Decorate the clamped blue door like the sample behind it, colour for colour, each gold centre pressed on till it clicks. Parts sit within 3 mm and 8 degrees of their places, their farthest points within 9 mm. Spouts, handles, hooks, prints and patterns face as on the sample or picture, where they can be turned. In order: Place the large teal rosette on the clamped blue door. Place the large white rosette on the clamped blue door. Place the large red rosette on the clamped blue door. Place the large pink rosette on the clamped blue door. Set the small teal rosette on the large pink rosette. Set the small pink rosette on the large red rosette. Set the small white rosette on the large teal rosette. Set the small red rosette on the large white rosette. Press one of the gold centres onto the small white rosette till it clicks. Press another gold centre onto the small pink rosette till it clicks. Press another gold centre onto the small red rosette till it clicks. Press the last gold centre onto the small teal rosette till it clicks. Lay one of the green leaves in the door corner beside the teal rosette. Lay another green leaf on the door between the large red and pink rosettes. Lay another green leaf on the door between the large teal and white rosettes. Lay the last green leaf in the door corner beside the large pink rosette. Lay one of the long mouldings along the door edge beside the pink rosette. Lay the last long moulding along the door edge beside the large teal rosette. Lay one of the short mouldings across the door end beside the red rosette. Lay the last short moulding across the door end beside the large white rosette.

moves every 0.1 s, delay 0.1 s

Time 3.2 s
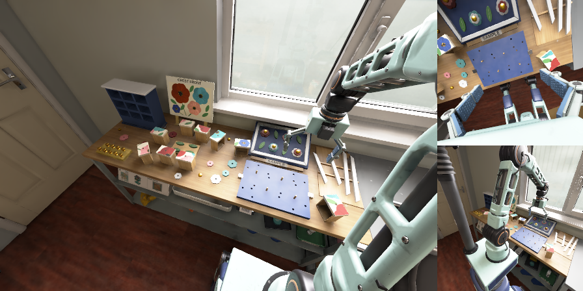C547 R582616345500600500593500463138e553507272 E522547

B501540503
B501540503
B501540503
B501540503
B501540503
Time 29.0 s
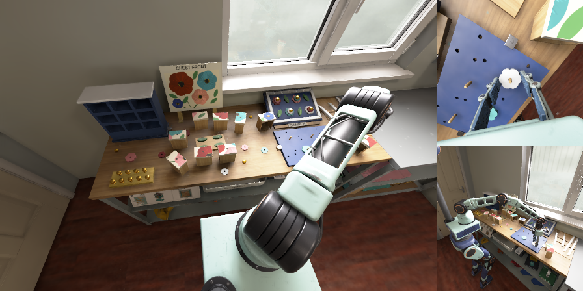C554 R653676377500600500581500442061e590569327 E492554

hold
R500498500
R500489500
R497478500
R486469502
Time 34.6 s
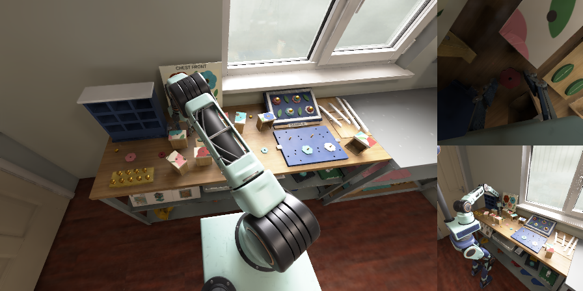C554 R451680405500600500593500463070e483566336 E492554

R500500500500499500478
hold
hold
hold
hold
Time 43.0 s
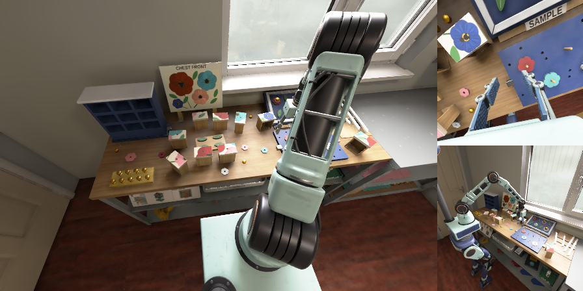C554 R582658388500600502600500501062e551529327 E492554

R447496492500496500500
R448497493500496501503
R448497494501496501500e473488493
R447496493501496501500
R447496493501497500500
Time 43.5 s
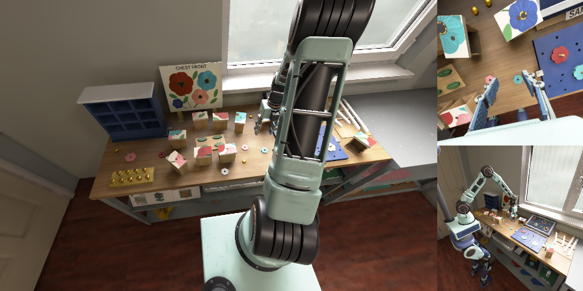C554 R553656384500600505600500509065e536521322 E492554

R448497494501497500500
R447496493501496501500
R447496493501496501500
R447496493502496501500
R447497493502496501500
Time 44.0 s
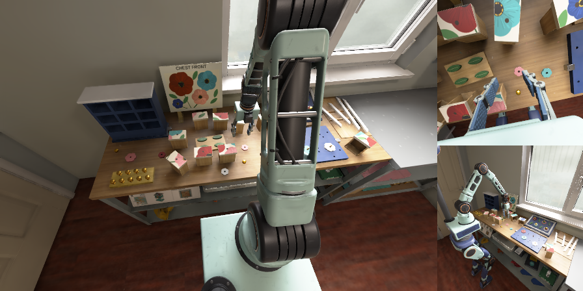C554 R523654380499600507599500516065e522517317 E492554

R447497494501496501500
R446497493501497500500
R447497493501497500500
R447496493501496501500
R447496493501496501500
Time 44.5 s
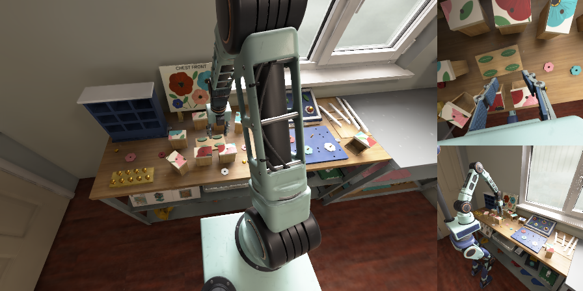C554 R494652376498599510597499522065e509517313 E492554

R448497493501496501500
R447497493502496501500
R447496494502496501503
R447496493501496501500
R448497493501497501500
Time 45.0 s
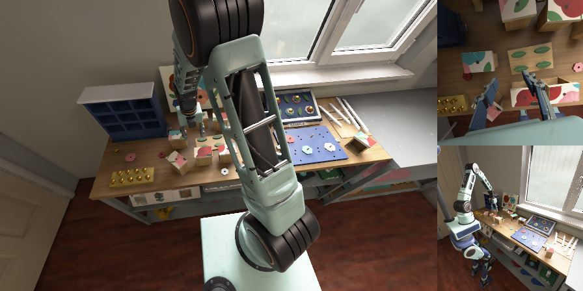C554 R462650372497599512595499530068e496519309 E492554

R448496494502497501500
R447496493502496501500
R446497493501496501500
R447498493501496501500
R447498493502496501500
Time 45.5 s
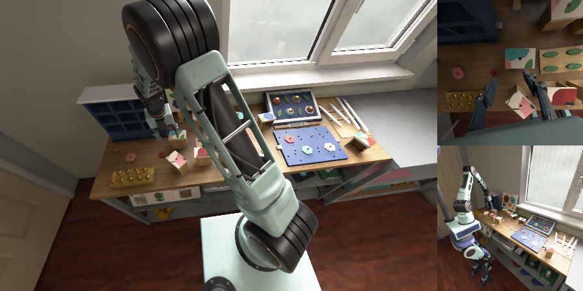C554 R435648369495599514593499536068e482525306 E492554

R447499493502496501500
R447503493501496501500
R448506494501496501500
R448510494502496502500
R450515493502497502500
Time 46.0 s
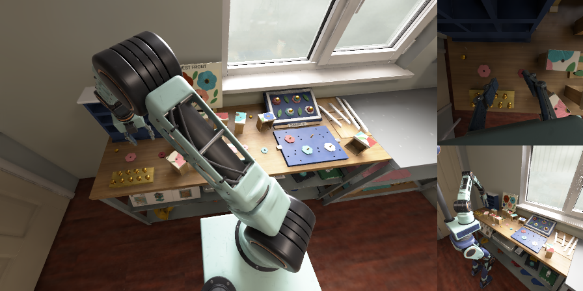C554 R406650365493598516590499543068e468538304 E492554

R453523494502497501500
R458531495501497501500
R470539496501498502500
R481543498501498502500
R490536499
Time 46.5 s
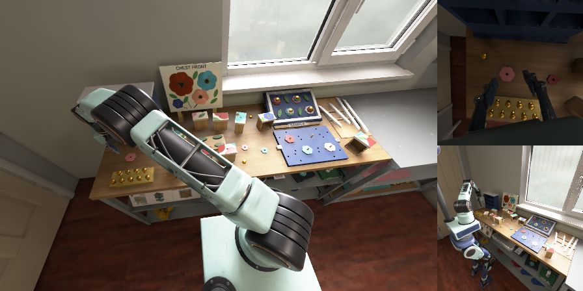C554 R385666362491598518588499547068e456561305 E492554

R497525500
R500513500
R500505501
R500502501
hold
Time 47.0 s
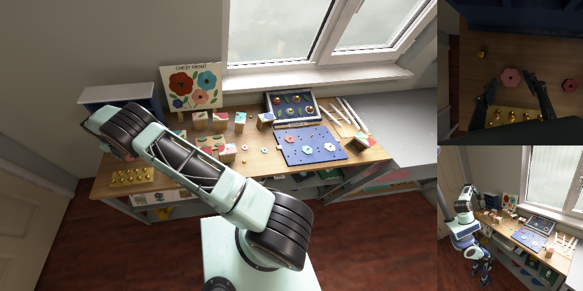C554 R383676362490598518588500548068e455566306 E492554

hold
hold
R500504500
R500508500
R500510500
R500509500
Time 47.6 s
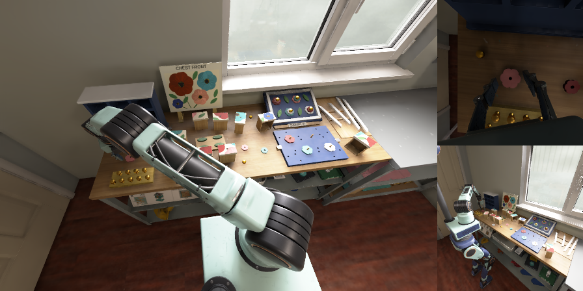C554 R383678362490598518588500548068e454568306 E492554

R500506500
R500502500
hold
R500500500500500500480
R500500500
hold
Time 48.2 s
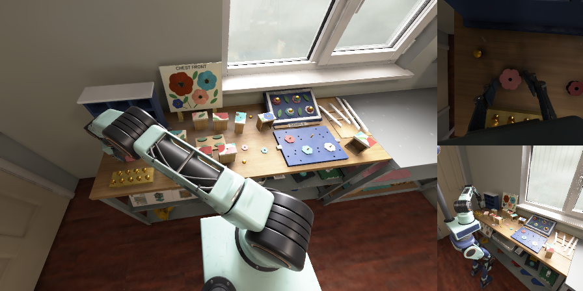C554 R383680362490598518588500548062e454569306 E492554

hold
hold
hold
R500500500500500500492
hold
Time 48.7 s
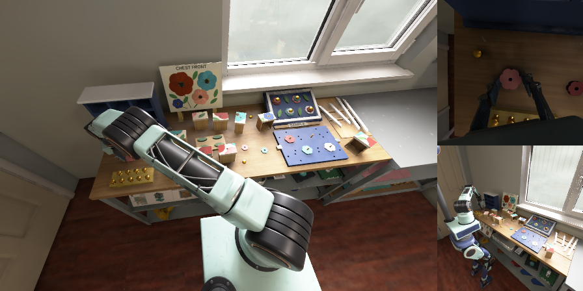C554 R383680362490598518588500548054e454569306 E492554

hold
R500489500
R502477500
R509464501500501500500
R518458502500503499500
R528459504500504499500
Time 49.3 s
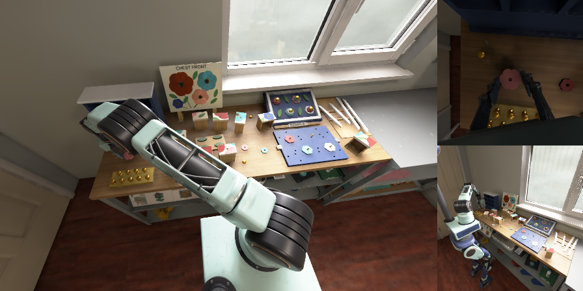C554 R386668362490598519588500547054e458556305 E492554

R537466505499504499500
R545473506499505500500
R549480506500506500500
R551486507500507499500
R551490507499507499500
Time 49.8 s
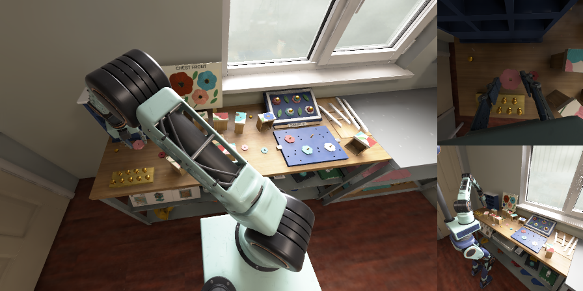C554 R408653365491598520592500538054e471534303 E492554

R552493507499506499500
R553495507500506499500
R552497507500506499500
R552499507500506499500
R553500507499507499500
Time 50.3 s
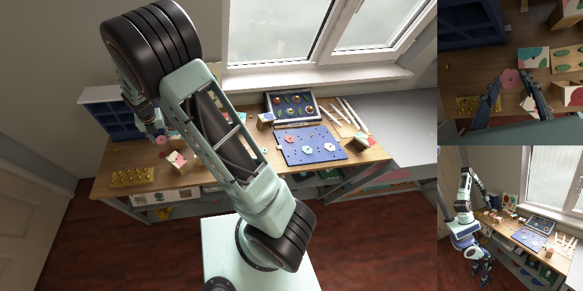C554 R437650369494598520596500527054e485522303 E492554

R552500507499507500500
R553500507500506500500
R553500507500506499500
R552499507500507499500
R552500507500507499500
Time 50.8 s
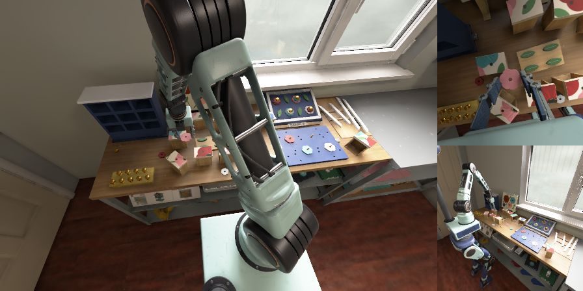C554 R466650373497598521599500515054e497516305 E492554

R553500507500506500500
R553500507500506500500
R554500507500507499500
R553499507500507499500
R552499507500506499500
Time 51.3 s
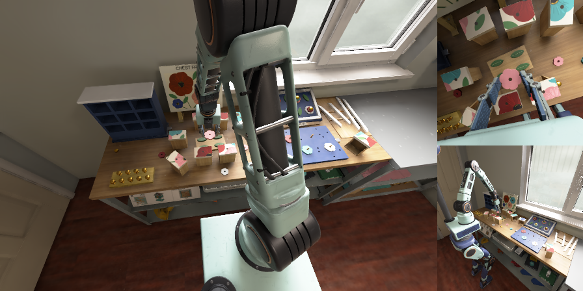C554 R496649376500598521600500502054e510513308 E492554

R552500507500506500500
R553500507500506500500
R553500507500506499500
R552500507500507499500
R553499507500507499500e520503506
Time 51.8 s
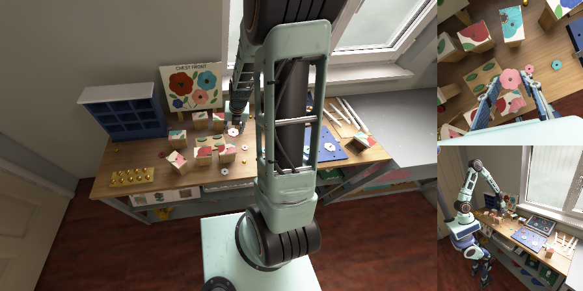C554 R525649380502598521600500491054e524513311 E492554

R553499507500506500500e520503506
R552500507500506500500
R553500507500507499500
R553500506500507499500
R553500507500506500500
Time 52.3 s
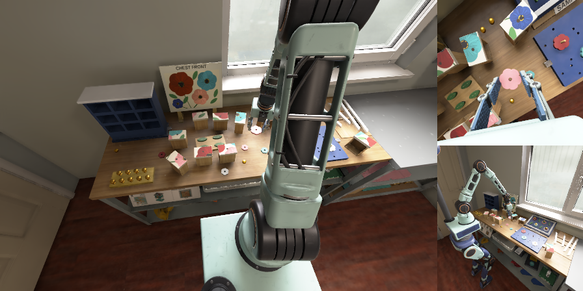C554 R554649384505598520598500478054e536515315 E492554

R553500507500506500500
R553499507501506499500
R552499506501506499500
R552500507500507500500
R552500507500507500500
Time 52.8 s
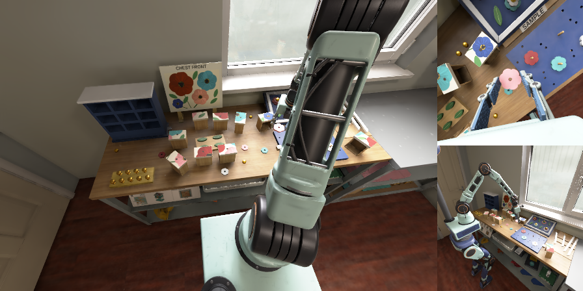C554 R583649388507598519594500467054e550521319 E492554

R552500507500506499500
R552500506501506499500
R553501506501507499500
R553502507500507499500
R552508507500506500500
